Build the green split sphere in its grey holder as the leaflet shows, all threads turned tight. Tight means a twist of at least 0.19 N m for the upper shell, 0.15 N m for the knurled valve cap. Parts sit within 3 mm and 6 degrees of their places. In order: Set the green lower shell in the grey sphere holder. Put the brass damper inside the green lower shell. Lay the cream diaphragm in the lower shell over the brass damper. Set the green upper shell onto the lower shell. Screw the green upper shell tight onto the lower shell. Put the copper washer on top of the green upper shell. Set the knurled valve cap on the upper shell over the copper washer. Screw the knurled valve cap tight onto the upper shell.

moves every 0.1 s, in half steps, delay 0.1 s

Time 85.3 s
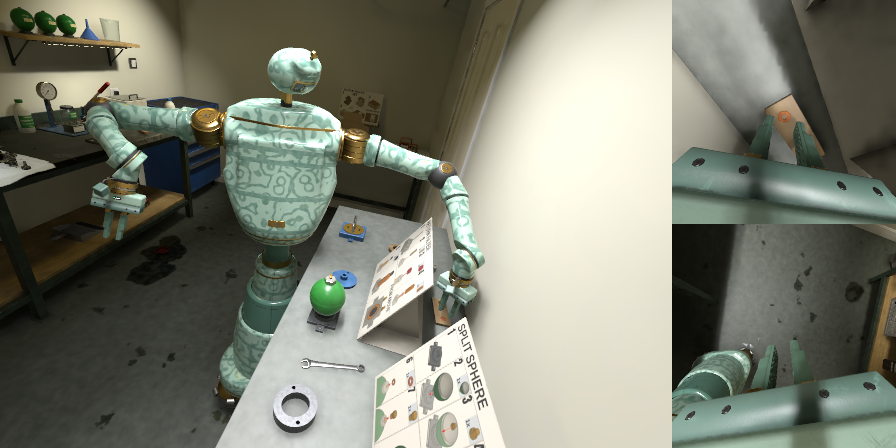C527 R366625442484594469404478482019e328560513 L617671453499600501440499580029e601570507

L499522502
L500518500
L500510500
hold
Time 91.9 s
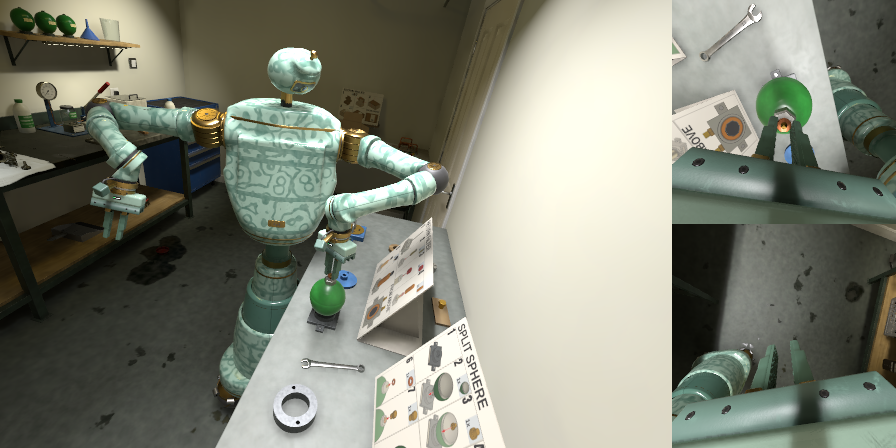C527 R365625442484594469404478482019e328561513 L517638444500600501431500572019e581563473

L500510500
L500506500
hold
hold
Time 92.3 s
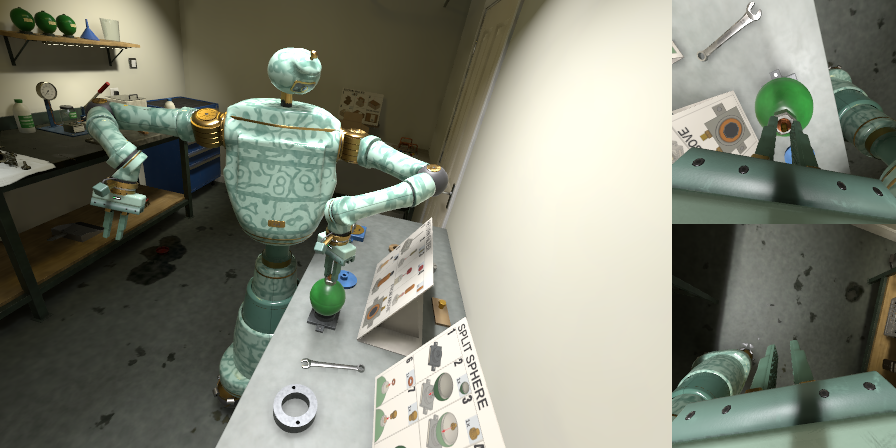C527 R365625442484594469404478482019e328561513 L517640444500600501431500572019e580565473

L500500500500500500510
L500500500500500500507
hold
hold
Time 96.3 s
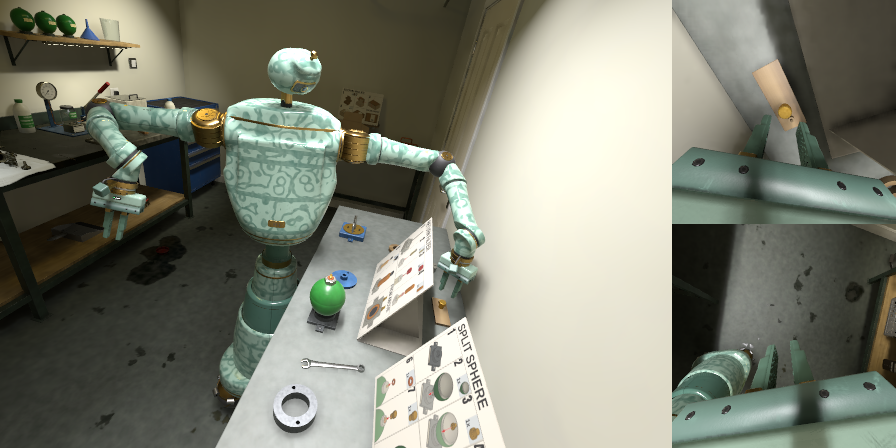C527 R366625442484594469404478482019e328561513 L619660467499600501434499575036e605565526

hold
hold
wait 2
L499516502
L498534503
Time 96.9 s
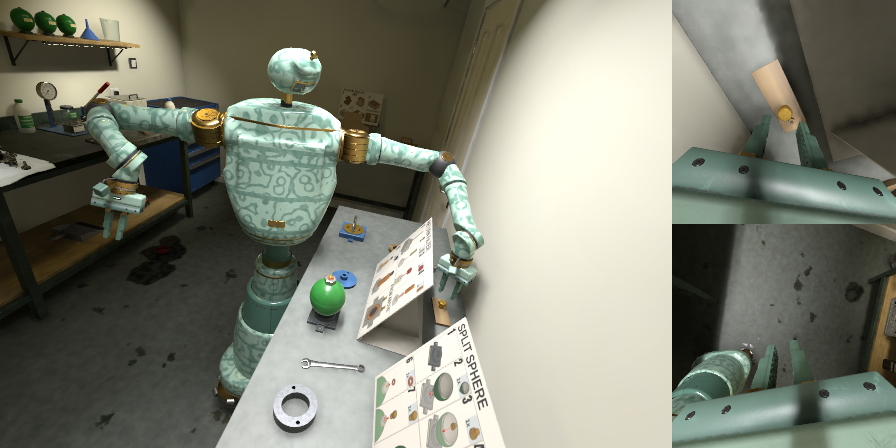C527 R366625442484594469404478482019e328561513 L619661467500600501434499575036e605566525

L499542502
L500538500
L500530500e496514485
L500522503
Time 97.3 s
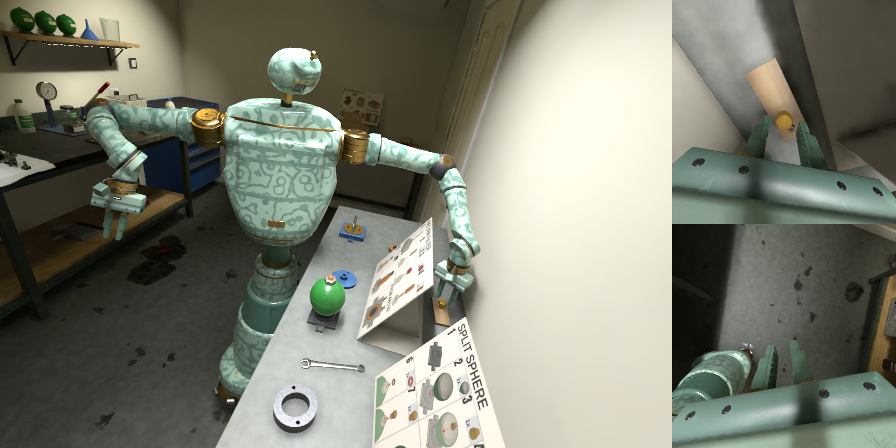C527 R366625442484594469404478482019e328561513 L619669467499600501434499575036e604567520

L500514503
hold
hold
hold
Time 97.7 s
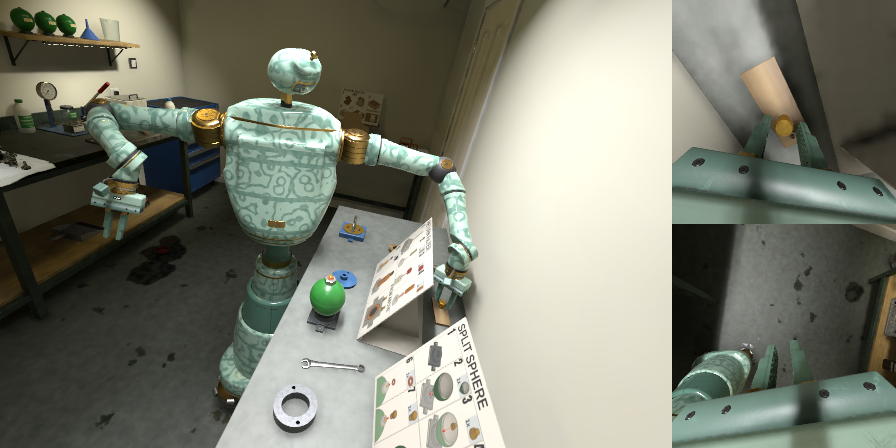C527 R366625442484594469404478482019e328561513 L619673468499600501434499575036e604569519

hold
L500498500500500500464
hold
L500500500
hold
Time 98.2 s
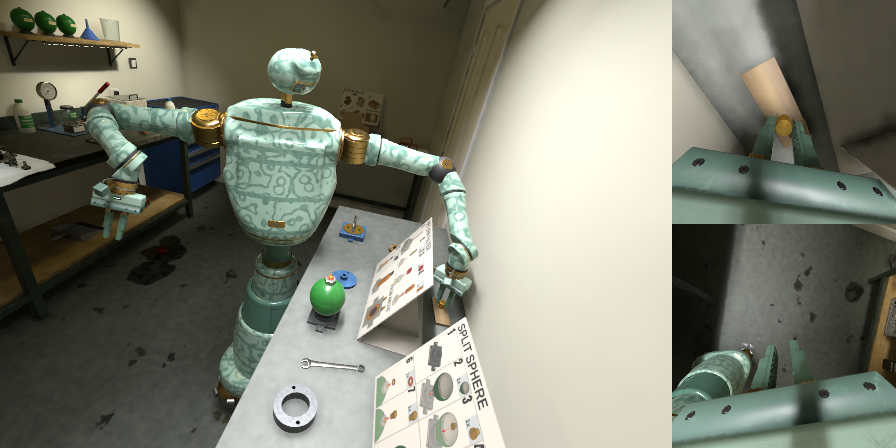C527 R365625442484594469404478482019e328561513 L619672467500600501434499575023e604569519

L500496500
L500478500
L500456500
L499432502
L499414502
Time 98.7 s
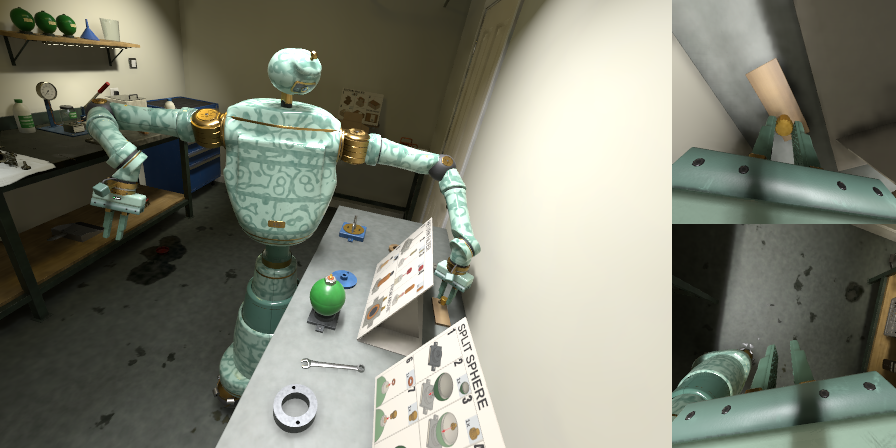C527 R366625441484594469404478482019e328561513 L619666467500600500434499575023e604567522

L499406502
L500404500
L500406500502500501500
L500406500
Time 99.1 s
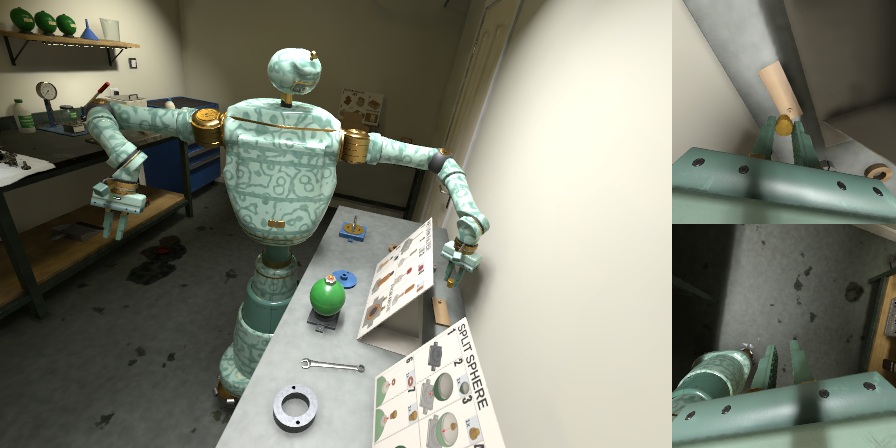C527 R366625442484594469404478482019e328561513 L619646467500600500434500575023e605565532

L500404500502498501500
L499402502502492501500
L497396500500482500500
L496394499500474500500
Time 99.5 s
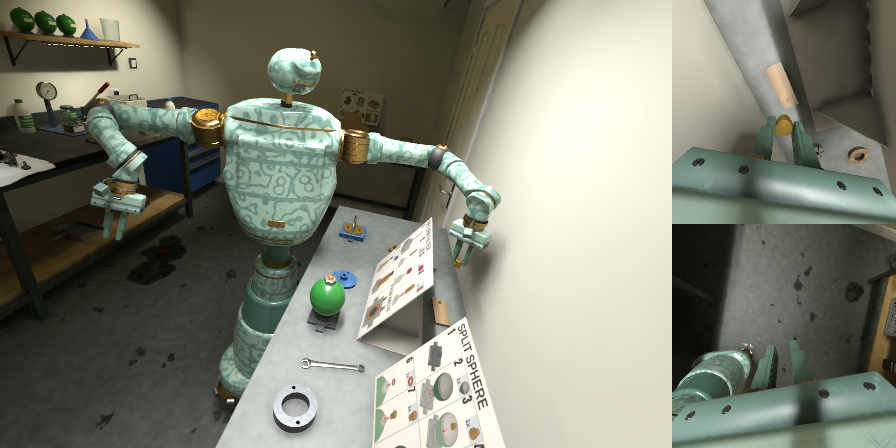C527 R366625442484594469404478482019e328561513 L619625467500600500431499573023e604563537

L491402496495470494500
L483416492490470487500
L473430490486468485500
L460442487485468486500
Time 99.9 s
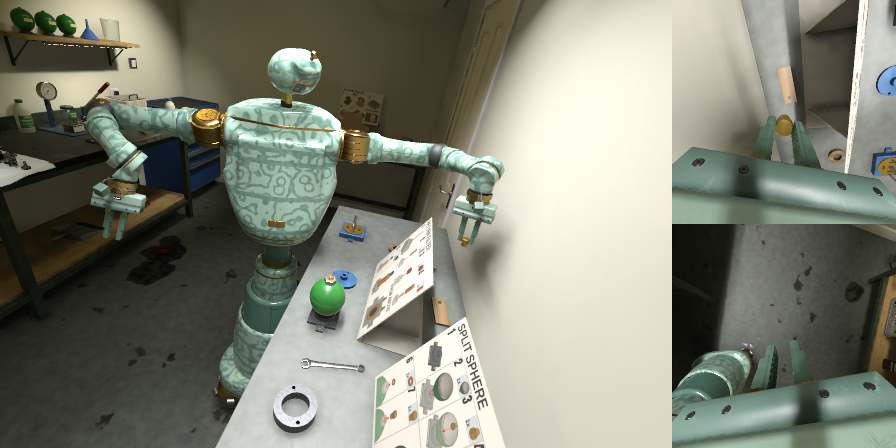C527 R366625442484594469404478482019e328561513 L617606466507600495418508556023e604562540

Re500498500 L446458482484470488500e500506500
L431474478482470491500e500506497
L416490475482468497500e502502487
L404506475485468504500
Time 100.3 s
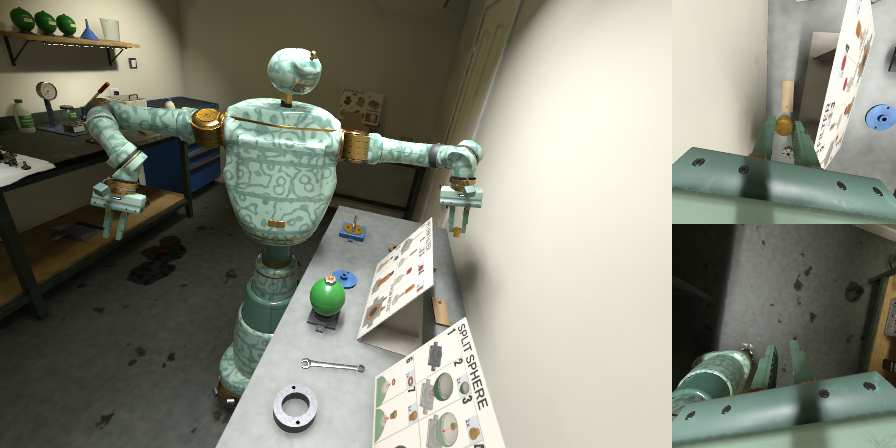C527 R366625442484594469404478482019e328561513 L604598462517597485408521533023e604563540

L396518475488470509500
L390524473489470512500
L389526474489470514500
L389528474491470516500
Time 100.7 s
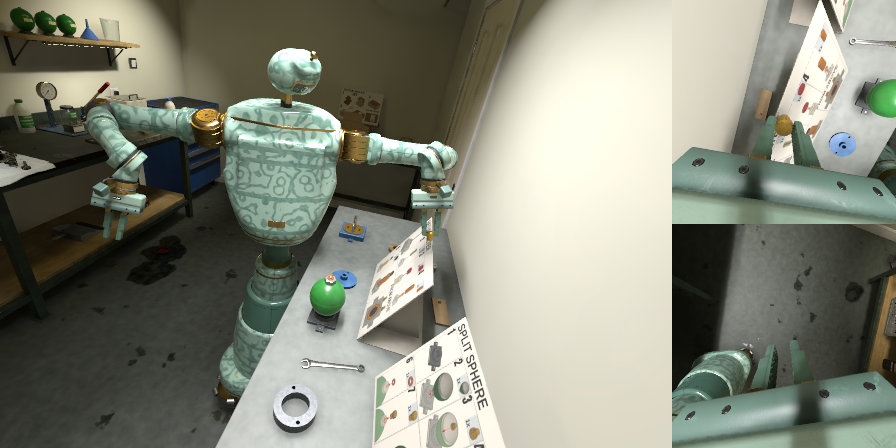C527 R366625442484594469404478482019e328561513 L582602457517597480402519509023e605561533

L389530474492470517500e496486432
L389532474491470518500e492484424
L391532476493472520500e487488418
L391534476496472519500e480494407
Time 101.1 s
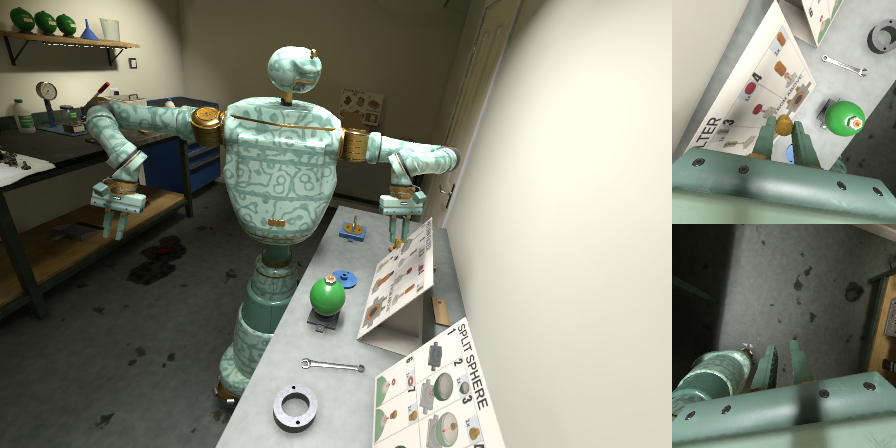C527 R365625442484594469404478482019e328560513 L559608452510597477401507486023e604559518

L391534476503470520500
L391534478511470518500
L392534481518470516500
L396536482520470513500
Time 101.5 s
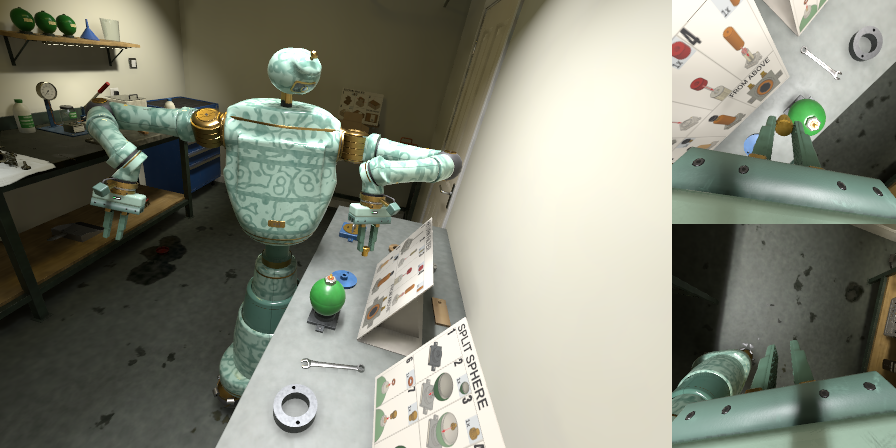C527 R366625441484594469404478482019e328561513 L536615447503598483407497465023e598558497

L409542484520470510500
L426550489521470506500
L456548495518478503500
L483540500509486502500
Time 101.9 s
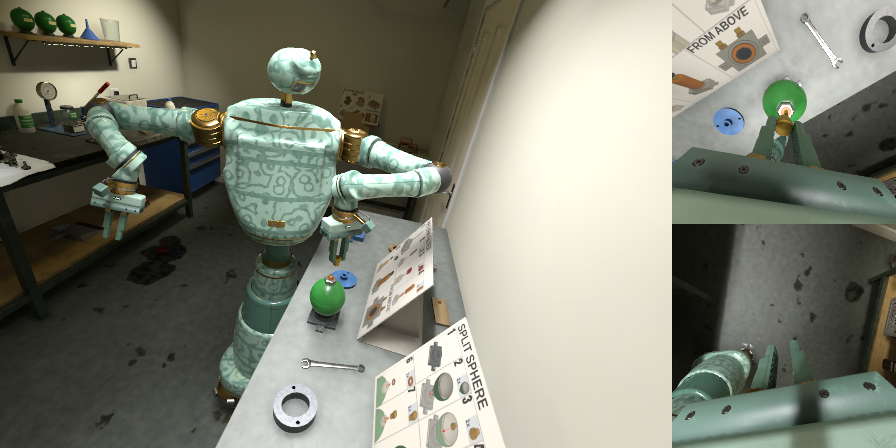C527 R365625441484594469404478482019e328561513 L518624444501600498417499445023e585564477

L497524500504494501500
hold
L500500500500500500500
hold
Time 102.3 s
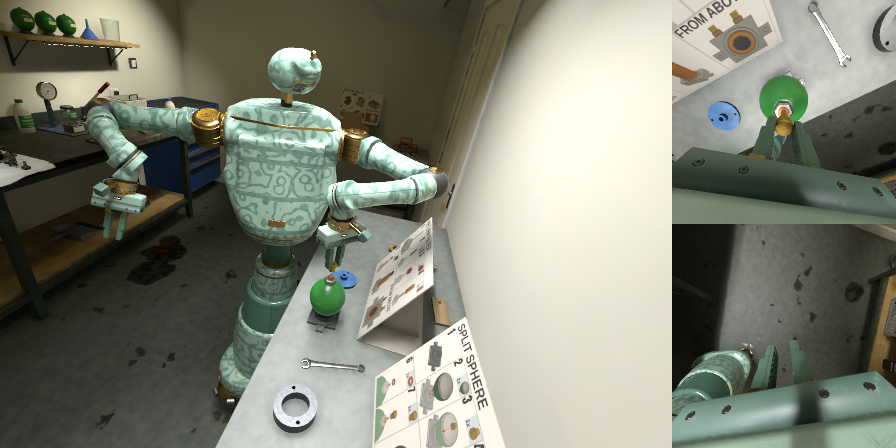C527 R366625442484594469404478482019e328561513 L517629444500600501419501442023e582567475

hold
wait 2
L502508501
L502516501
L500518503
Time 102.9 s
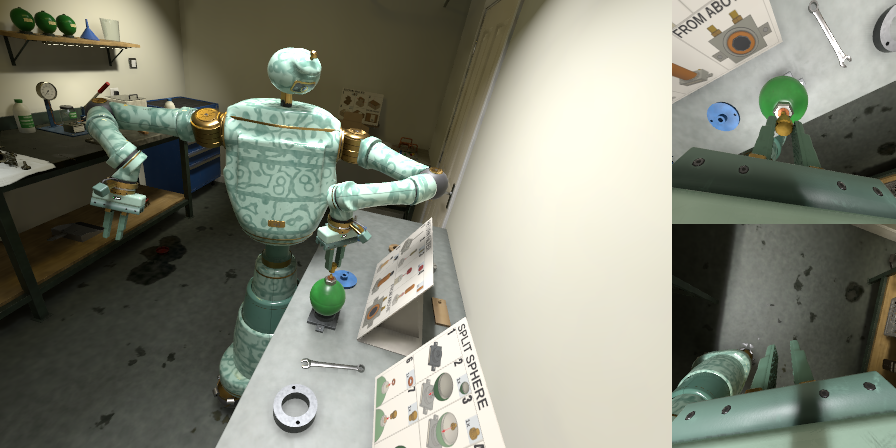C527 R365625442484594469404478482019e328561513 L517630444500600501419501441023e582568475

L500516503
L502516501
L500514500
L500510500
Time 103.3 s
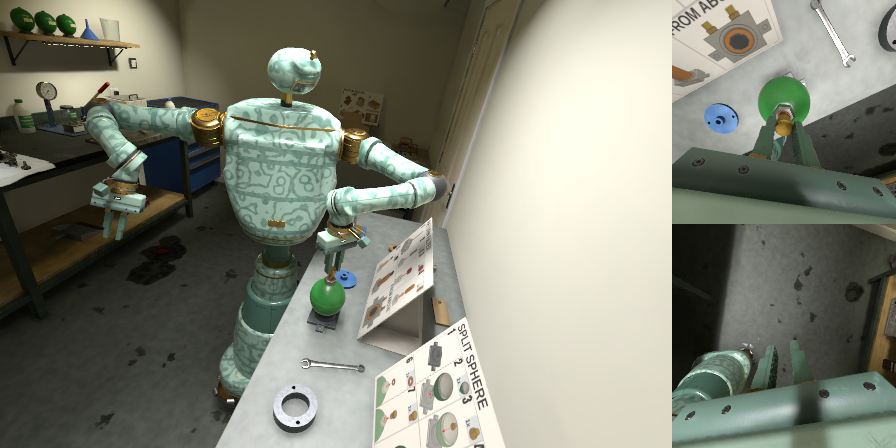C527 R365625442484594469404478482019e328561513 L518634444500600501419501441023e582570475

hold
L500500500
hold
L500500500500506500500
L500500500500530500500
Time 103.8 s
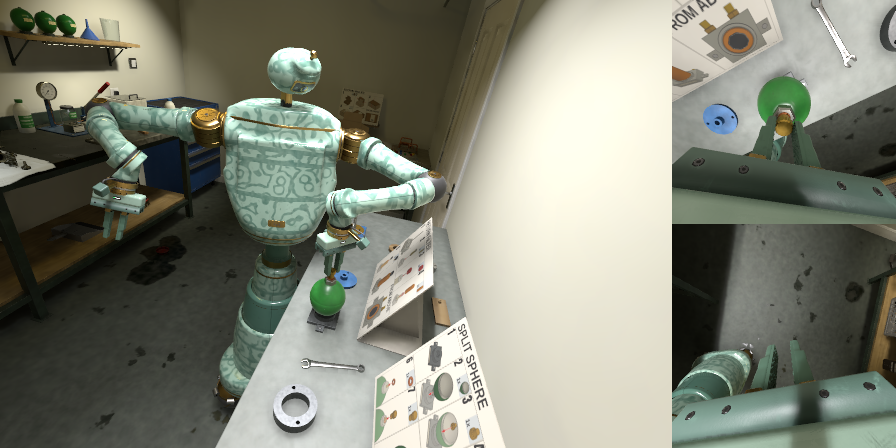C527 R365625442484594469404478482019e328561513 L517634444500600501419501442023e582570475

L500500500500558500500
L500500500500582500500
L500500500500598500500
L500500500500604500500e495472494
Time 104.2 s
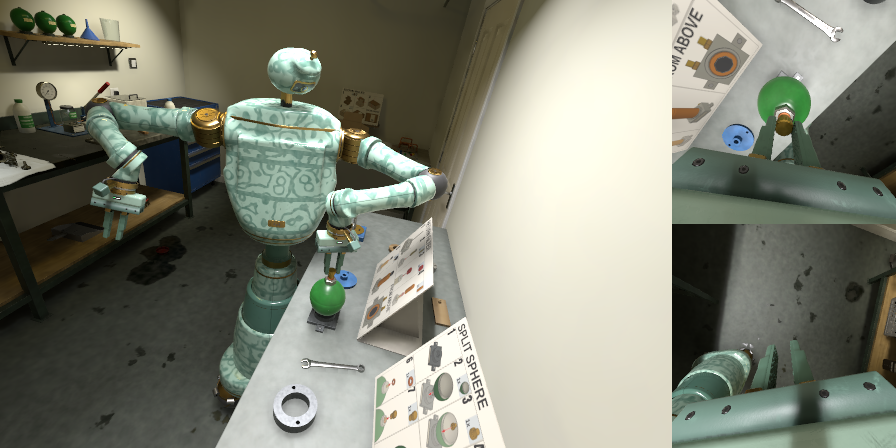C527 R365625442484594469404478482019e328561513 L517634444501600501401501486023e582568474

L500500500500604500500
L500500500500604500500
L500500500500606500500
L500500500502606501500
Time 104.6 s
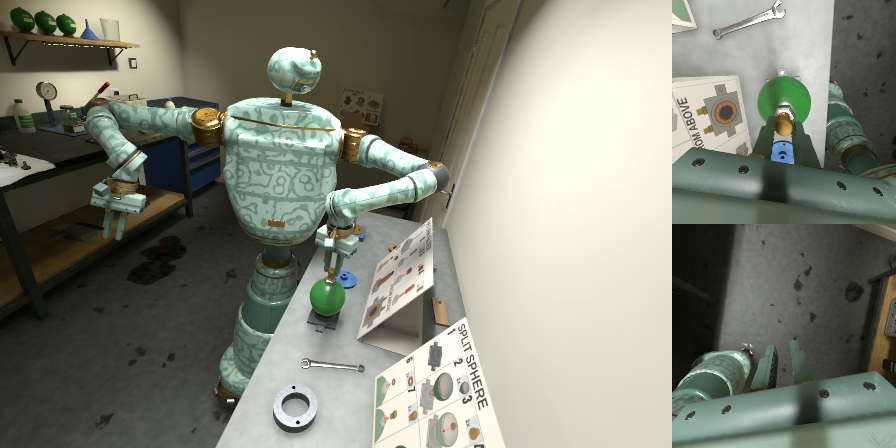C527 R365625442484594469404478482019e328561513 L517635444501600501419500559023e581562473

L500500500502606501500
L500500500500604500500
L500500500500604500500
L500500500500604500500
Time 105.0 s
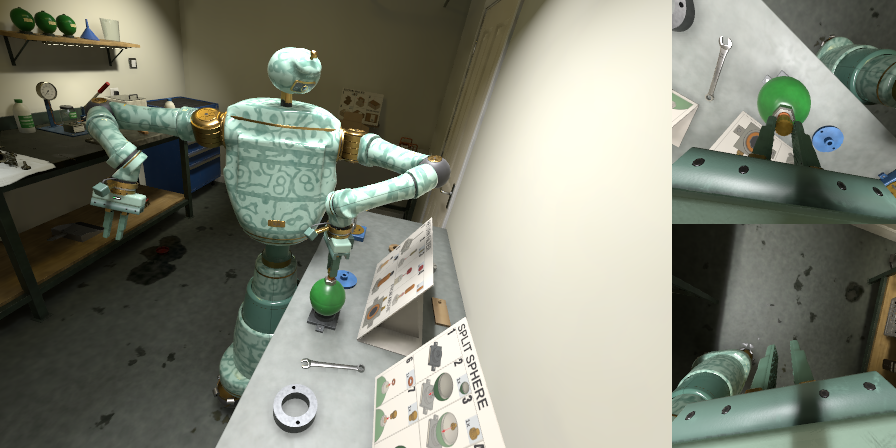C527 R365625442484594469404478482019e328561513 L517635444501600501484499599023e580558472

L500500500500604500500
L500500500502604501500
L500500500502604501500
L502500501500604500500
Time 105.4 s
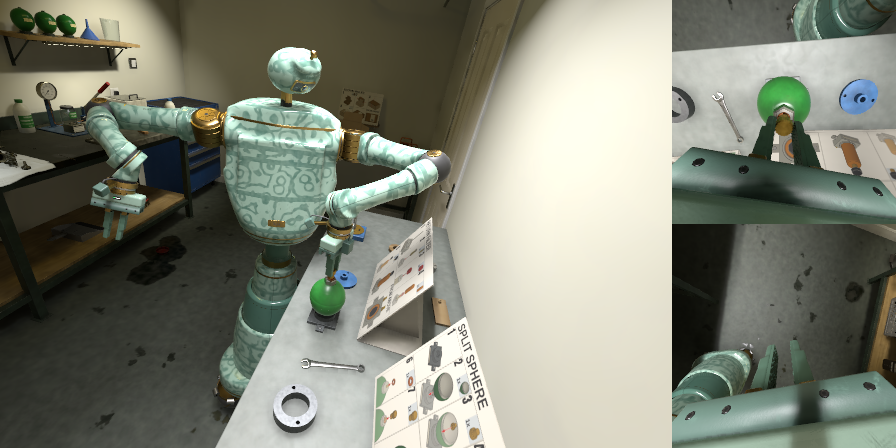C527 R365625442484594469404478482019e328561513 L517635444500600501558499582023e579554472

L502500501500604500500
L501500498500604500500
L501500498500604500500
L500500500500604500500
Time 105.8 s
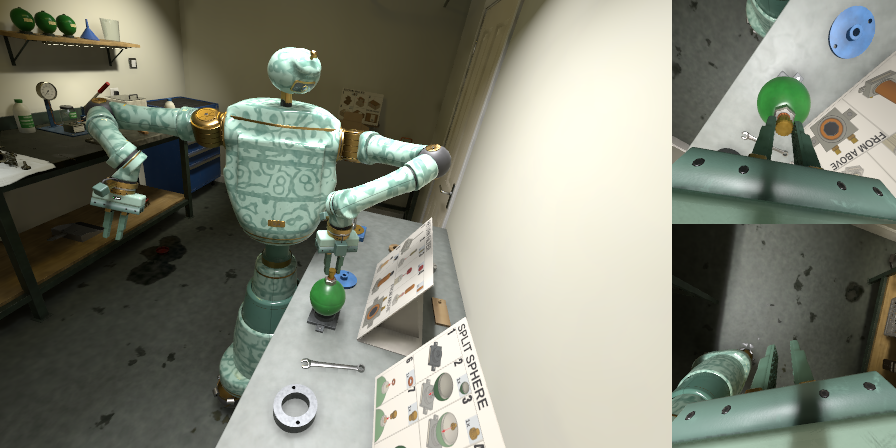C527 R365625442484594469404478482019e328561513 L518635444500600501598500519023e578550471

L500500500500602500500
L500500500500586500500
L500500500500564500500
L500500500500536500500
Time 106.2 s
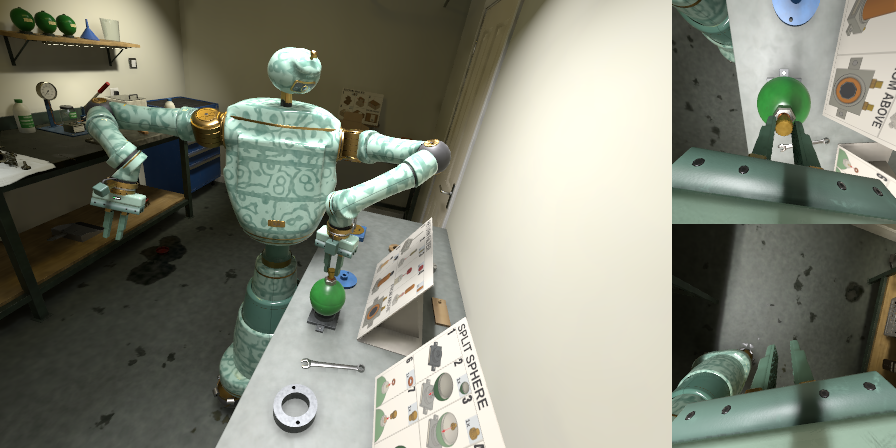C527 R365625442484594469404478482019e328561513 L518635445500600501588500453023e576547471

L501500498500512500512
hold
L500500500500500500500
hold
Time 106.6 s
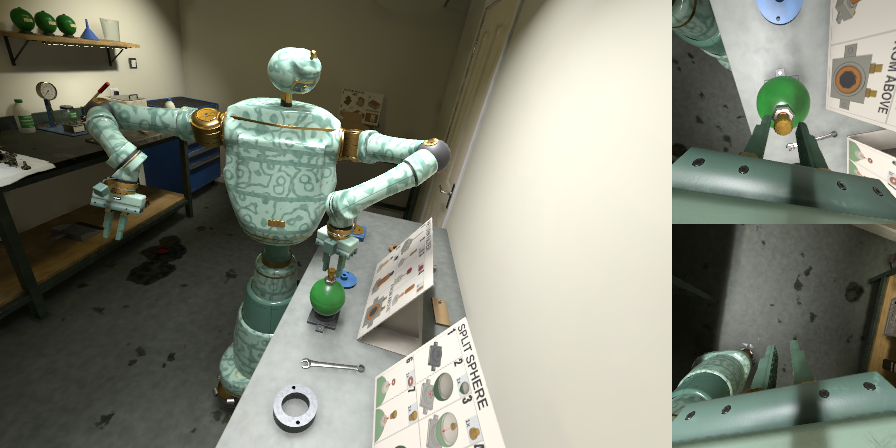C527 R365625442484594469404478482019e328561513 L518635444500600501583500444035e576546471

L500500503500494500500e494494498
L502500501500468500500e500500500
L500498500500440500500
L500498500500416500500
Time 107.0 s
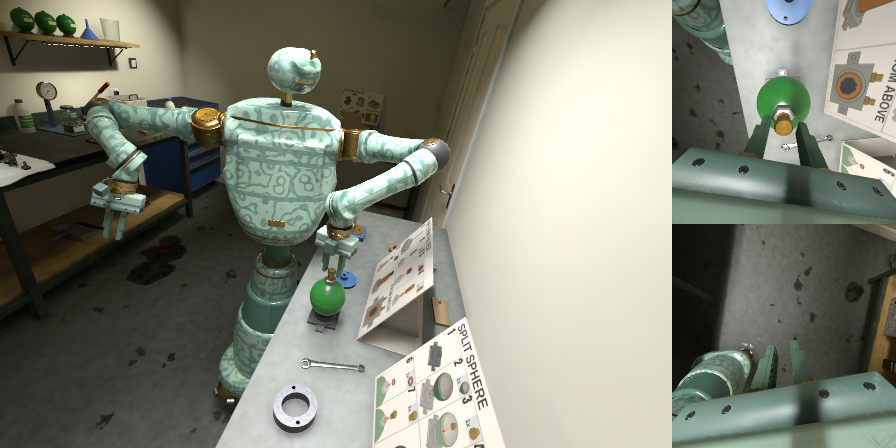C527 R365625442484594469404478482019e328561513 L518635444500600501591500458035e576546470

L500500500500402500500
L502500501500394500500
L502500501500394500500
L499500502500394500500
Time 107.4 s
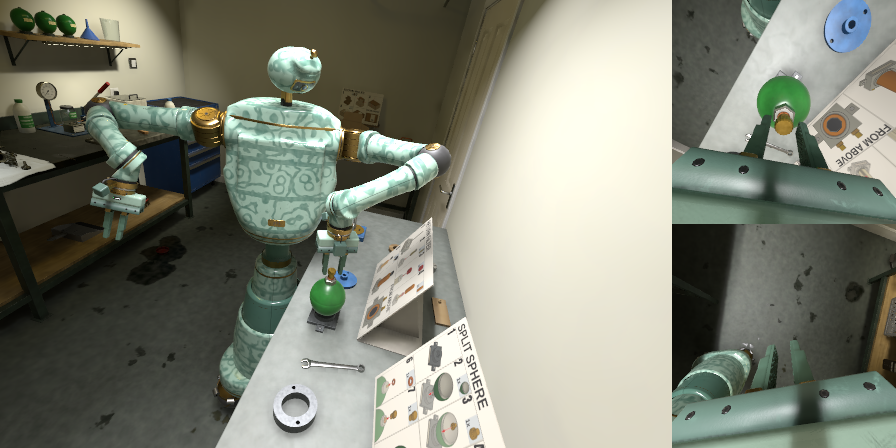C527 R365625442484594469404478482019e328560513 L518635444500600502596499529035e577550471

L499500502498394499500
L500500500498394499500
L500500500500392500500
L500498500500394500500
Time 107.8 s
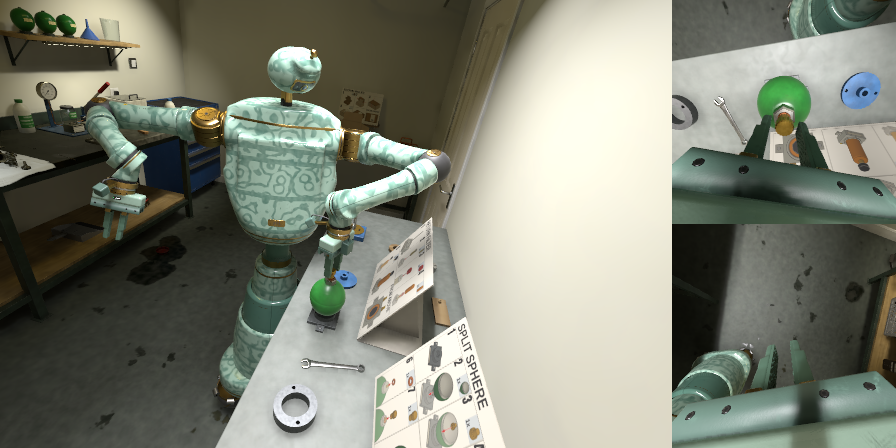C527 R365625442484594469404478482019e328560513 L518635444500600501547499588035e579554472

L502500501500394500500
L500500503500394500500e503516502
L500500500500394500500
L500498500498394499500
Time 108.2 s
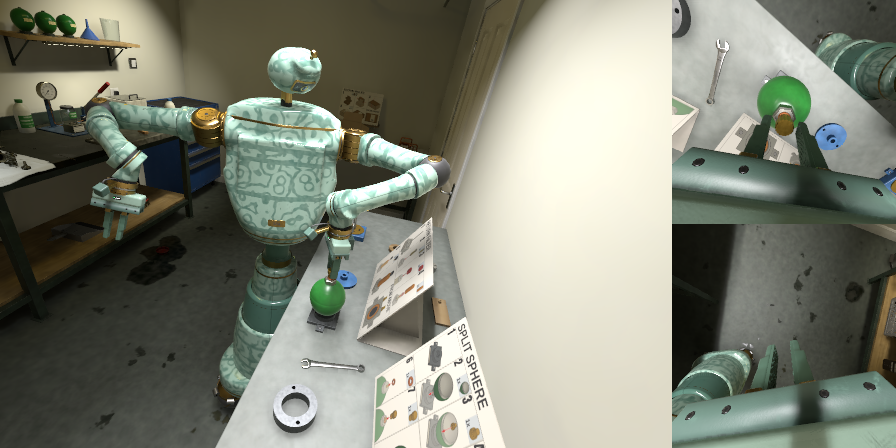C527 R366625442484594469404478482019e328560513 L518635444500600502470499596035e580558473

L502498501498394499500
L499500502500394500500
L499500502500394500500
L500500500500394500500
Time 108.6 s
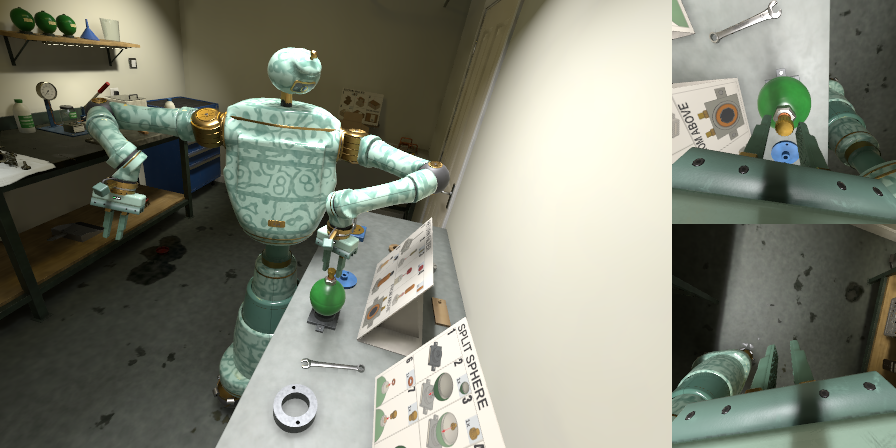C527 R365625442484594469404478482019e328561513 L517635444500600501411499546035e581563473

L500500500500394500500
L500500500500392500500
L500500500498392499500
L500500500500394497500e500514500
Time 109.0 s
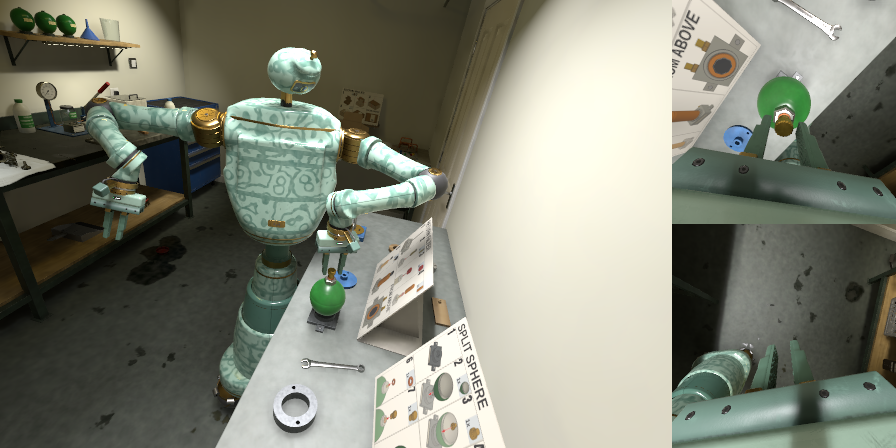C527 R365625442484594469404478482019e328561513 L517635444500600501405500469035e582568474

L499500502501394498500
L500498500500394500500
L502498501500398500500
L502500501500414500500
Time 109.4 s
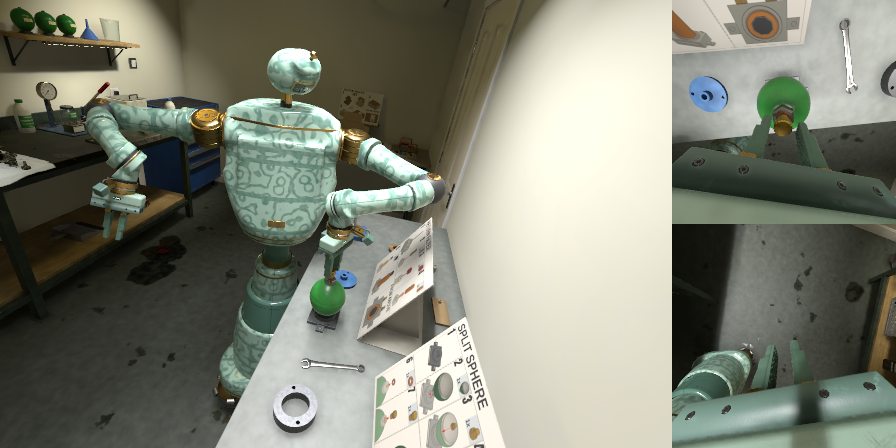C527 R365625441485594469404478482019e328561513 L517635444500600501455501411035e582572475

L499500502500436500500
L500500500500464500500
hold
hold
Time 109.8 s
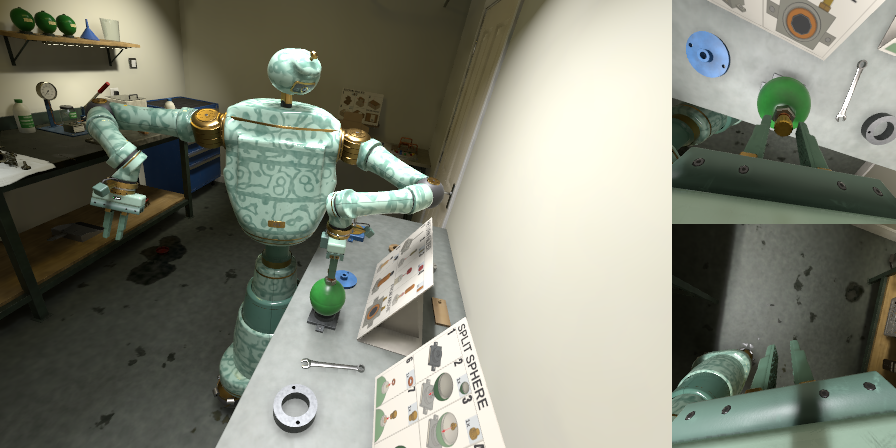C527 R365625442484594469404478482019e328561513 L518635444500600501493502400035e582575476

hold
L499498502498500499465
hold
hold
L500500500
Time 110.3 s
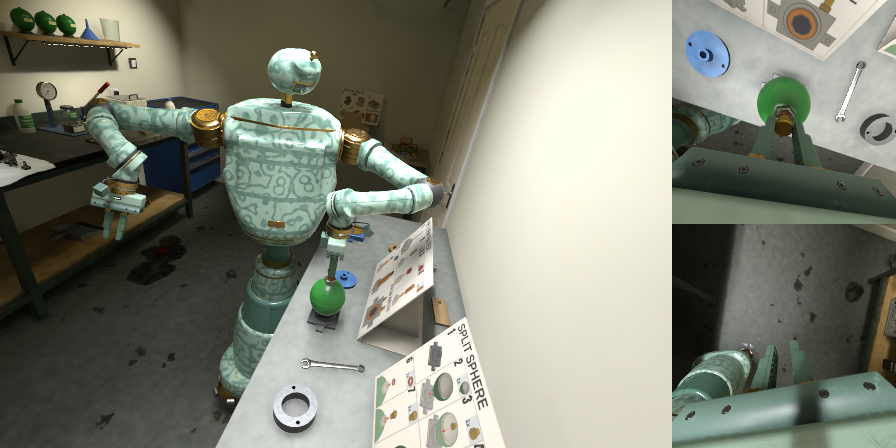C527 R365625442484594469404478482019e328561513 L517635444501600501493501400023e582575476

hold
hold
L500500500500532500500
L500500500502564501500
L500500500502586501500
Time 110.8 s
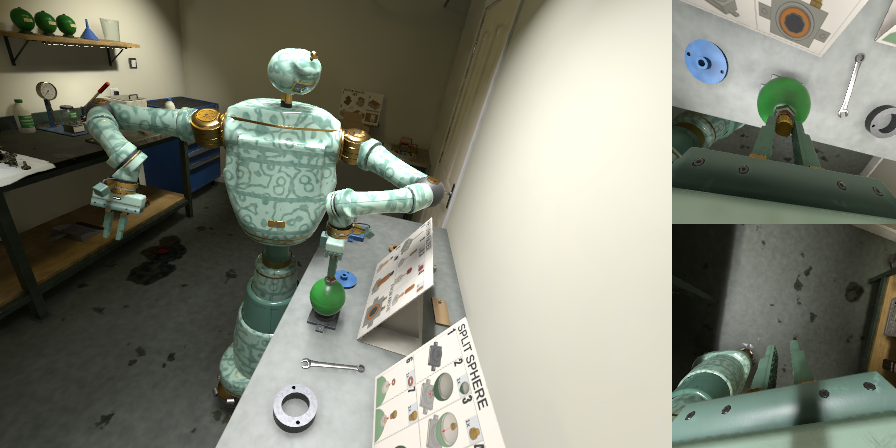C527 R366625442484594469404478482019e328561513 L517635444501600501477501403023e582575476

L500500500500598500500
L500500500500606500500
L500500500500606500500
L500500500500606500500
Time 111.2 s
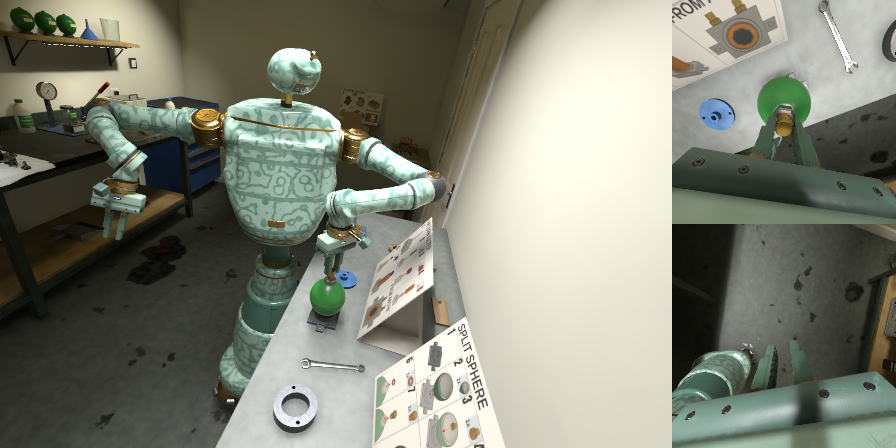C527 R365625442484594469404478482019e328561513 L517635444500600501418501443023e582570475

L500500500500606500500
L500500500500606500500
L500500500502606501500
L500500500502606501500
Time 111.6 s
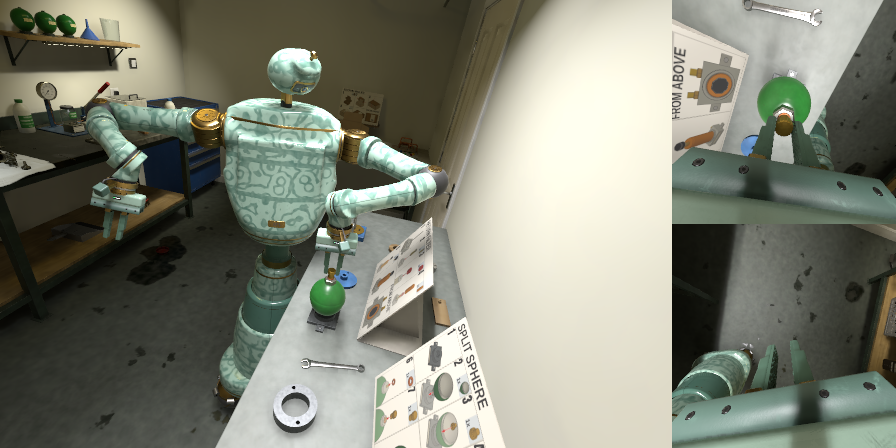C527 R365625442484594469404478482019e328561513 L517635444501600501402500517023e581566474

L502500501500608500500e494474495
L502500501500606500500
L500500500500608500500
L500500500500608500500
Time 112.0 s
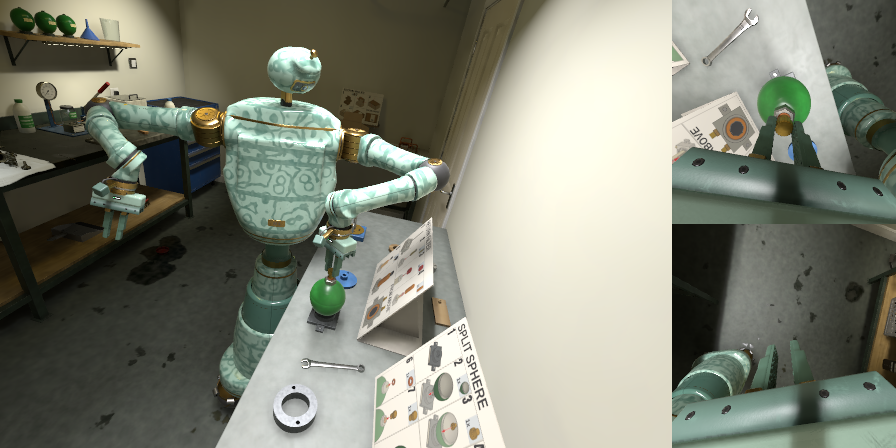C527 R365625442484594469404478482019e328560513 L517635444501600501443499582023e581561473

L500500500502606501500
L503500500502606501500
L502500501502606501500
L500500500500606500500
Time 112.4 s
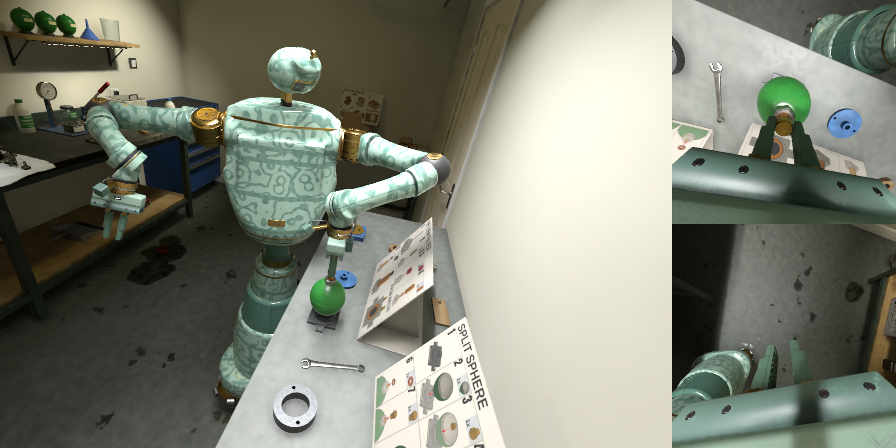C527 R365625442484594469404478482019e328560513 L517635444500600501519499598023e580556472

L500500500500606500500
L500500500500606500500
L501500498500606500500
L501500498500608500500
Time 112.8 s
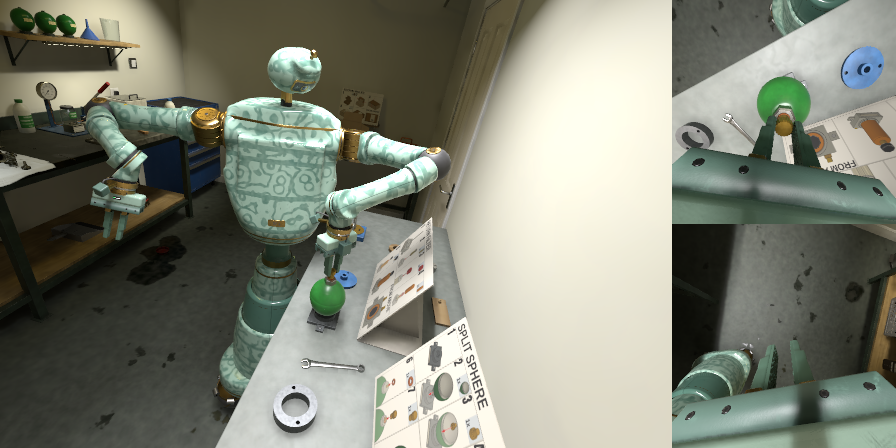C527 R365625442484594469404478482019e328560513 L517635445500600501583499556023e578552471

L501500498500608500500
L500500500500606500500
L500500500500602500500
L500500500500588500500
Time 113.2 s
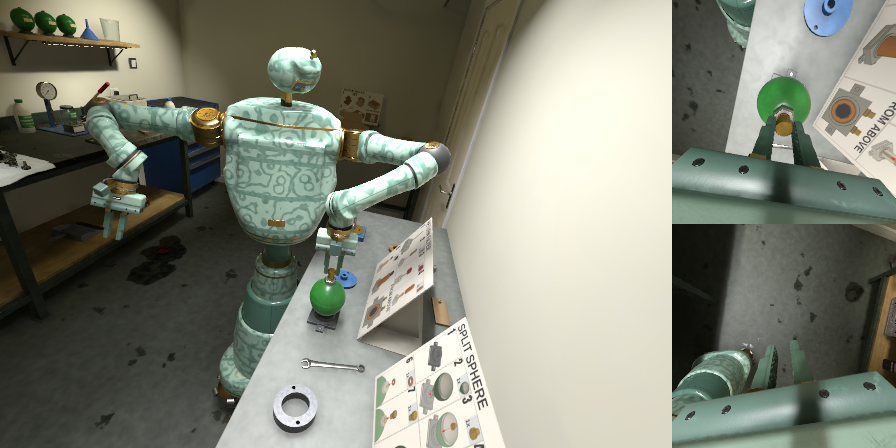C527 R365625442484594469404478482019e328560513 L518635445500600501598500481023e577549471

L500500500500566500500
L500500500500536500500
L500500500500512500512
hold
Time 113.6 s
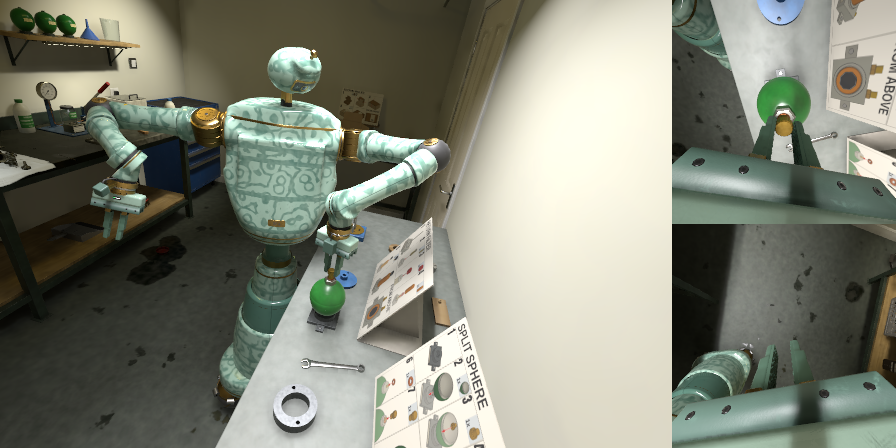C527 R365625442484594469404478482019e328560513 L518635445500600501583500444023e576546470

hold
hold
L500500500500494500500
L500500500500470500500
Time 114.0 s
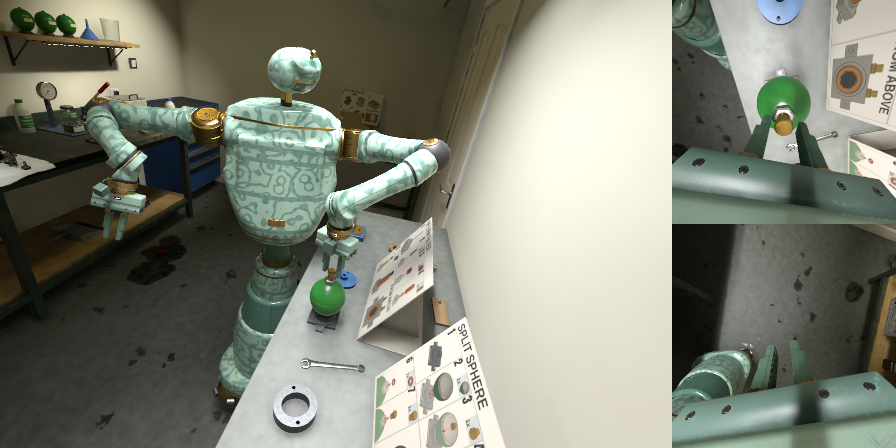C527 R365625442484594469404478482019e328560513 L518635444500600501583500444035e576546470

L500498500500440500500e502502501
L500498500500414500500
L500500500500400500500
L502500501500396500500
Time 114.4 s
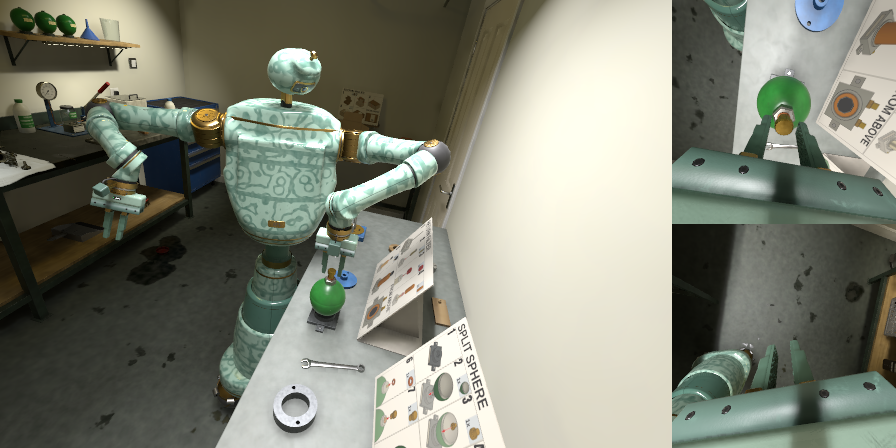C527 R365625441484594469404478482019e328561513 L517635444500600501600500490035e576547471

L500500503500394500500
L500498503500394500500
L500500500500394500500
L500500500500394500500
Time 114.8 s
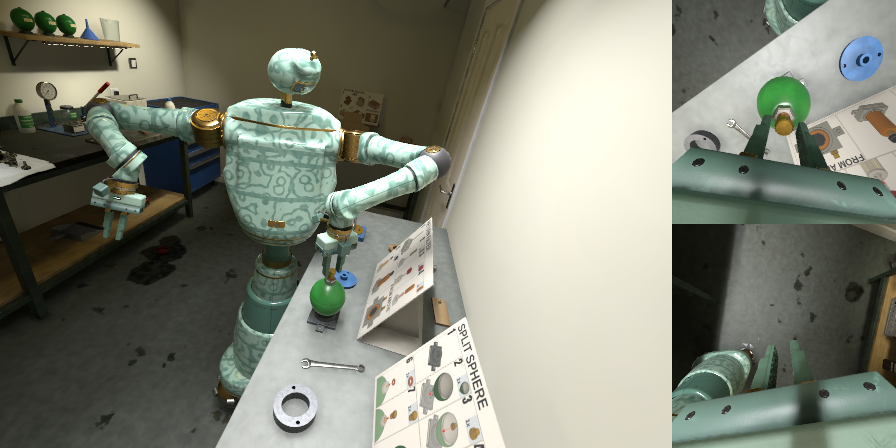C527 R365625442484594469404478482019e328561513 L518635444500600502578499563035e578551471

L500500500500394500500
L500500500498394499500
L500500500500392497500
L499500502500394500500
